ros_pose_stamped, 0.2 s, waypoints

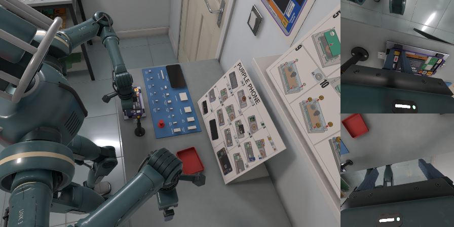R 358 -319 281, 0 0 -100, 0 -100 0, 110. L 302 169 29, 0 1 -100, 2 100 1, 18. Base. Camera 302 -531 1004, 16 55 -82, 97 -22 4
right_pose: {position: {x: 0.3584, y: -0.3194, z: 0.2815}, orientation: {x: -1.000, y: 0.000, z: 0.000, w: 0.000}}
right_gripper: {position: 0.1100}
left_pose: {position: {x: 0.3019, y: 0.1691, z: 0.0295}, orientation: {x: 0.008, y: 1.000, z: 0.005, w: 0.001}}
left_gripper: {position: 0.0180}
base: {forward: 0.0000, left: 0.0000, turn_left: 0.000}

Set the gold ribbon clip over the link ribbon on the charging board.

right_pose: {position: {x: 0.3585, y: -0.3196, z: 0.2814}, orientation: {x: -1.000, y: 0.000, z: 0.000, w: 0.000}}
left_pose: {position: {x: 0.2988, y: 0.1674, z: 0.0343}, orientation: {x: 0.163, y: 0.987, z: 0.005, w: 0.002}}
left_gripper: {position: 0.0183}
base: {forward: 0.0001, left: -0.0004, turn_left: 0.000}
